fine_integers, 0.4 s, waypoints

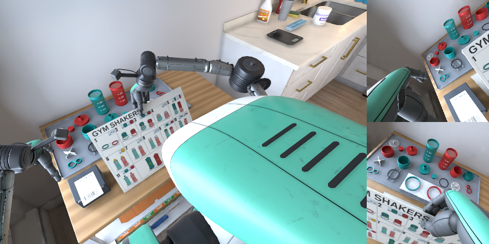R 546 -20 250, -33 25 -91, 93 -6 -35, 1, tips 15 39 125, 24 55 126, 6 54 127, -10 40 66, -21 39 60. L 500 312 270, 0 1 -100, -100 0 0, 96, tips 15 12 123, 23 -106 124, 6 -106 125, -10 -40 66, -22 -39 60. Base. Camera 19 159 786, 52 -40 -75, -62 -79 -2
54644,-1994,25046,-20186,-18204,1089,88,1490,3862,12504,2403,5513,12586,612,5388,12664,-997,4012,6597,-2113,3943,5977,49964,31158,26963,-22178,22174,79,9600,1505,1228,12299,2322,-10555,12428,595,-10615,12531,-975,-4042,6627,-2152,-3904,5980,0,0,0

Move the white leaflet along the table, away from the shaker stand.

54164,-1929,25344,-20260,-18313,948,0,1699,6064,11488,2106,4071,12076,508,4152,11940,-997,4012,6297,-2032,3950,5563,49944,31152,26974,-22178,22174,77,9600,1502,1195,12310,2262,-10563,12425,551,-10616,12531,-978,-4048,6620,-2056,-3859,6031,-3,2,0
